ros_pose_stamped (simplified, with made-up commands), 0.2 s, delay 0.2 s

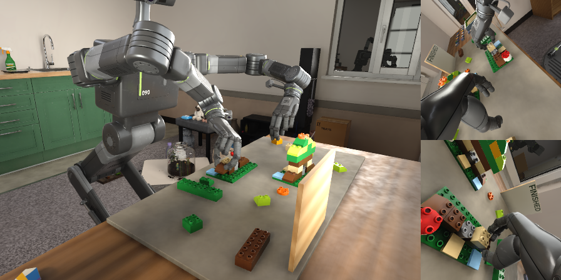R 458 -61 794, 3 -43 -90, 100 -5 5, 24, tips 14 27 124, 24 66 125, 7 66 125, -10 43 56, -22 42 51. L 510 222 829, 0 -1 -100, -5 100 -1, 51, tips 15 -15 125, 24 -82 126, 6 -78 125, -10 -40 66, -22 -39 60. Base. Camera 880 -691 1117, -57 76 -31, 80 60 1
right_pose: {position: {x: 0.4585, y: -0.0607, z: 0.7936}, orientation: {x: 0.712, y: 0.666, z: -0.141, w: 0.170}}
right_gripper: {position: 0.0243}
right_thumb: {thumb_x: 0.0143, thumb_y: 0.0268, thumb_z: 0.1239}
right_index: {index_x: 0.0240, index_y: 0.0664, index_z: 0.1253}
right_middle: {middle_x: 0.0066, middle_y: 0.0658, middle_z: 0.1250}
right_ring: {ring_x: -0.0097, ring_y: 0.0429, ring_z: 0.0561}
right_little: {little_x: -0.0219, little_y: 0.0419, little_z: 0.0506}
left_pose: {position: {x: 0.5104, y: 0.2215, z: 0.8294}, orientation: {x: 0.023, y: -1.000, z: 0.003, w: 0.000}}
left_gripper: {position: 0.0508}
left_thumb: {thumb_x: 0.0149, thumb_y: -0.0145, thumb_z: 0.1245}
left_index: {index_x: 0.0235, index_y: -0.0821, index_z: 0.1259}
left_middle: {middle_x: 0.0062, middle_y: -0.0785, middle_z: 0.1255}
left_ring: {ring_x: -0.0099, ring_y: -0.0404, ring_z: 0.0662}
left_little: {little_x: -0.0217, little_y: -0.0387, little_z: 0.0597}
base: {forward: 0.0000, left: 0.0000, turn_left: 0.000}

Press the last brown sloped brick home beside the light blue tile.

right_pose: {position: {x: 0.4594, y: -0.0601, z: 0.7818}, orientation: {x: 0.712, y: 0.666, z: -0.141, w: 0.170}}
right_gripper: {position: 0.0095}
right_thumb: {thumb_x: 0.0182, thumb_y: 0.0588, thumb_z: 0.1120}
right_index: {index_x: 0.0212, index_y: 0.0476, index_z: 0.1185}
right_middle: {middle_x: 0.0052, middle_y: 0.0508, middle_z: 0.1188}
right_ring: {ring_x: -0.0098, ring_y: 0.0431, ring_z: 0.0560}
right_little: {little_x: -0.0214, little_y: 0.0415, little_z: 0.0509}
left_pose: {position: {x: 0.5121, y: 0.2299, z: 0.8285}, orientation: {x: 0.023, y: -1.000, z: 0.003, w: 0.000}}
left_gripper: {position: 0.0391}
left_thumb: {thumb_x: 0.0154, thumb_y: -0.0228, thumb_z: 0.1235}
left_index: {index_x: 0.0235, index_y: -0.0737, index_z: 0.1248}
left_middle: {middle_x: 0.0062, middle_y: -0.0724, middle_z: 0.1249}
left_ring: {ring_x: -0.0100, ring_y: -0.0404, ring_z: 0.0653}
left_little: {little_x: -0.0211, little_y: -0.0391, little_z: 0.0587}
base: {forward: 0.0000, left: -0.0001, turn_left: 0.000}
